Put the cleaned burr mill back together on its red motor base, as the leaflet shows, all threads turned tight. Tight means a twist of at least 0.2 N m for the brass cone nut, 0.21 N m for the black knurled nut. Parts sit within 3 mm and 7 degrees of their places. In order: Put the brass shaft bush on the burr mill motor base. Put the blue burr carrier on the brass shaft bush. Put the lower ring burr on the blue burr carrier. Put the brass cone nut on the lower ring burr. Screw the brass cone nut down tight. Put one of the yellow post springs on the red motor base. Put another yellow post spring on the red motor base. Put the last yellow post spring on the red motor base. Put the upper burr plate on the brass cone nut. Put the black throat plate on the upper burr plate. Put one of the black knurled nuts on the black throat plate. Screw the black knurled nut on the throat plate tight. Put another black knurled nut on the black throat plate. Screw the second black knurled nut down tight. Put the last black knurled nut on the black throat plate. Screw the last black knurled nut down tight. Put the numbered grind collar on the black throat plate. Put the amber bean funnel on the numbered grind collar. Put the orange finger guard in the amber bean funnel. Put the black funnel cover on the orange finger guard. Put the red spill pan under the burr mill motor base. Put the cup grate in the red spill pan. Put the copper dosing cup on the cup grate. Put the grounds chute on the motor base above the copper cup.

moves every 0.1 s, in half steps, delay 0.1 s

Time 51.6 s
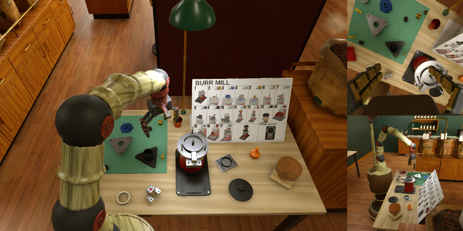C549 R481703412500600500588500547132e451588323

R500510516500510500460
R500522531500516500460
R500530544502522499500
R498540558500530500500
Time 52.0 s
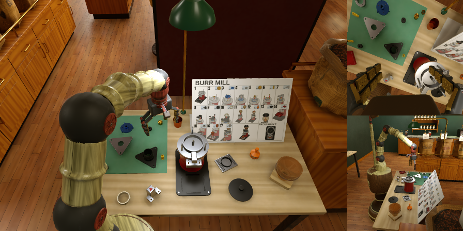C549 R481705416500600500591500541132e452590327

R499548571502536499460
R500554580502538499460
R499558584503540500460
R500558585503542500460
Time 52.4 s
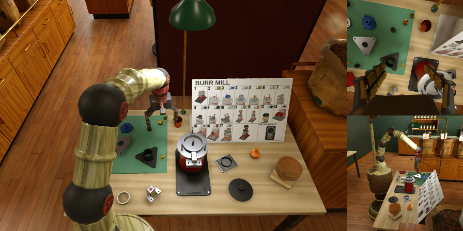C549 R481714429500600499598500521113e455597343

R499558584504544499460
R499558584503544497460
R499558584502542499460
R500556585503542500460
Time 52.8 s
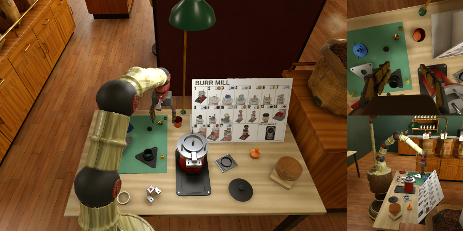C549 R481729450500600499599500485087e458610361

R501556584504542499462
R501552577504538499500
R499546571504534499500
R499538562504532499500
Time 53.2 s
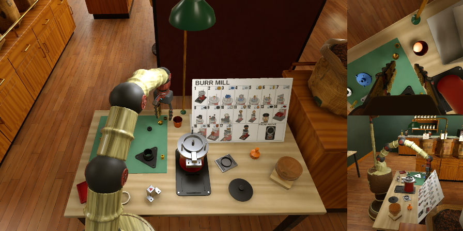C549 R481742468500600499590500457053e460626377

R499532552503528500500
R500524541503522500500
R500520531502516499500
R501514523502512499500
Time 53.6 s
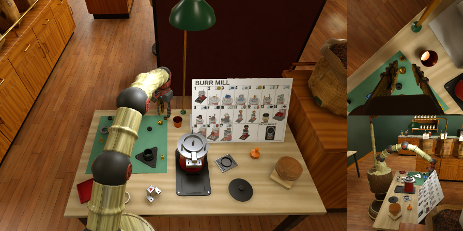C549 R481750480500600499579500439042e461639386

R500508516503508500500
R501504507503504500500
R500498503502502499500
hold
